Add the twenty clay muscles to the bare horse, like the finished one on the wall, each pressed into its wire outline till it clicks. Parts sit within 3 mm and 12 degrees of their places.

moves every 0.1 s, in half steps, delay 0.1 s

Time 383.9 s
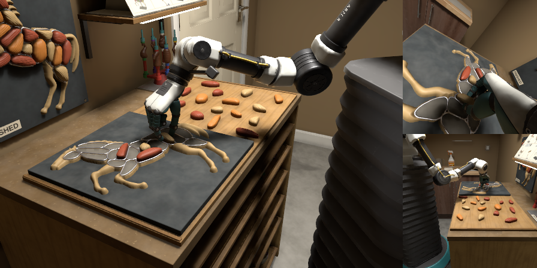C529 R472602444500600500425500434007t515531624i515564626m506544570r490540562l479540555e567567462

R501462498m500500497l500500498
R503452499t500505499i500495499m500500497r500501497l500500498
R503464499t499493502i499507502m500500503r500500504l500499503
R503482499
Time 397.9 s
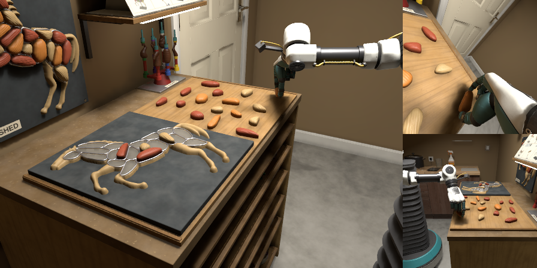C529 R562601521500600500504500600036t516511624i515581626m507544568r491540560l479539554e636553462

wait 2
R499496497i500493499m500501498r499501499l500501499
hold
R498496495
R488494487500498500500
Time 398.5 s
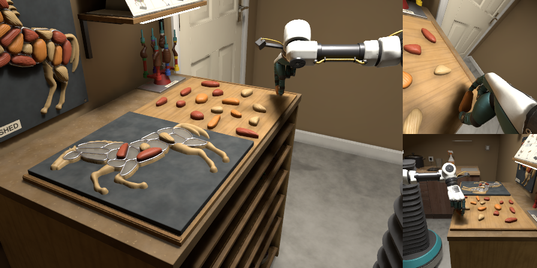C529 R562600521500600500504500600037t515511624i515580625m507545564r490541558l478541552e636552464

R473490475500494500500
R449488455500488500500
R430486437500484500500
R416486423500480500500
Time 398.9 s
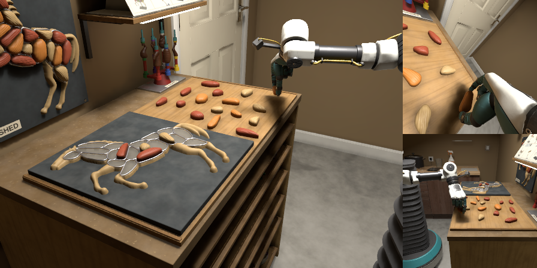C529 R558599517500600500500500600037t515511624i515581625m507545564r490541557l478541552e633555461

R410486416500478500500
R407486415500478500500
R407486415500478500500
R407486415500478500500t499508500r500501500
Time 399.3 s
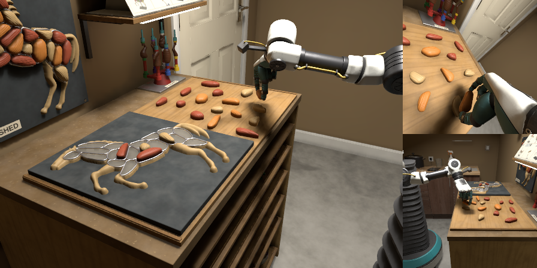C529 R541597502500600500487500599037t515511624i515581625m507545564r490541557l478541552e619563448

R407488415500478500500
R407490415500478500500
R407490415502478501500
R407488415501476503500
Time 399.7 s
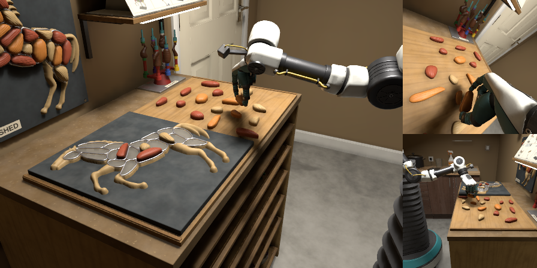C529 R523595486501600500473501596037t514511624i515581625m507545564r490542557l478541552e603565433

R408486415499478502500
R408488415499478502500
R407490413500478500500
R409496413500478500500
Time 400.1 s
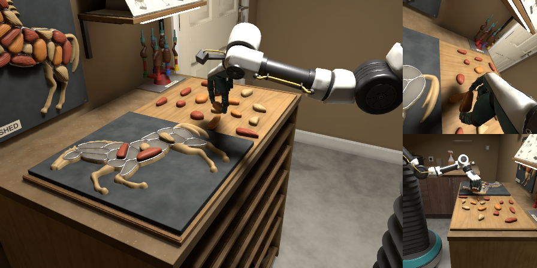C529 R505594470500600500459500591037t514511624i515581625m507545564r490542557l478541552e589562420

R412498417500478500500
R420502424499480502500
R429500434501482503500
R445502449501486503500
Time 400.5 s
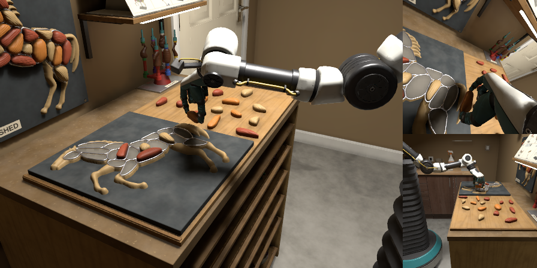C529 R488594454501600500446501584037t514511624i515581625m507545564r490542557l478541552e578555411

R458502458499490502500
R473506470500494500500
R485506483500496500500
R495506492
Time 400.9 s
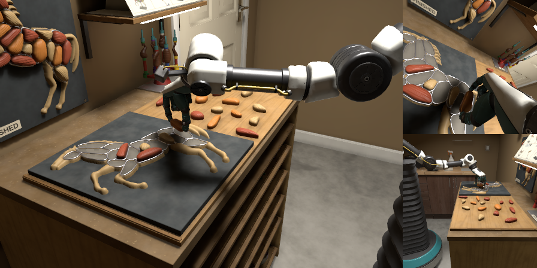C529 R479595446500600500440500580037t514511624i515581625m507545564r490542557l478541552e572549407

R500504496
hold
hold
hold
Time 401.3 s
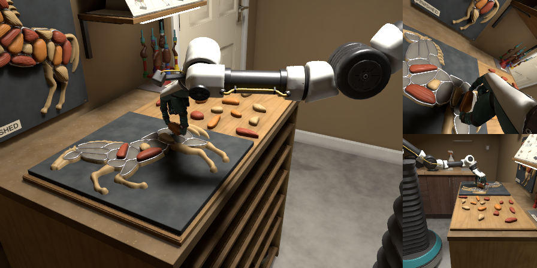C529 R478597445501600500439500579037t514511624i515581625m507545564r490542557l478541552e571548407

hold
hold
hold
R503494499
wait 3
R503506497
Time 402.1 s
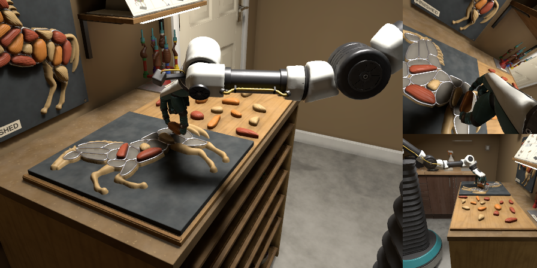C529 R478596445500600500439500579037t514511624i515581625m507545564r490542557l478541552e571548407

R505516498
R505526498
R503526497
R501520496
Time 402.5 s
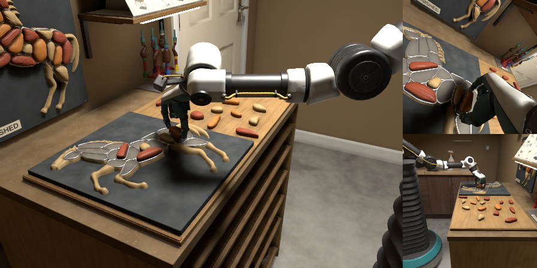C529 R478600445500600500439500579037t514511624i515581625m507545564r490542557l478541552e572549407

R501512498
R501502498
hold
hold
hold
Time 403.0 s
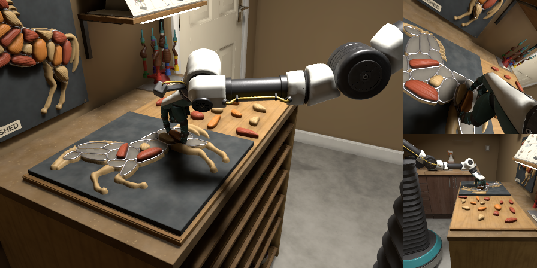C529 R478603445500600500439501579037t514511624i515581625m507545564r490542557l478541552e571548407

Rt501506500i501494500
Rt500502500i500498500
Rt500499500i500501500
Rt500497500i500503500
Rt500495500i500505500
Rt500494500i500506500m500499504r500498503l500500502
Rt500494500i500503500m500500506r500497504l500500503
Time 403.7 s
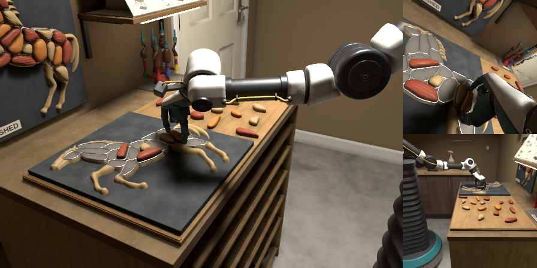C529 R478603445500600500439501579040t514509624i515584625m507545564r490542557l478541552e571548407

Rt501495500i500501500m500500506r500499506l500499504
R503496497m500500505l501498505
R503484497m500499504r500501503
R503472497t501495499r500500502l501499503
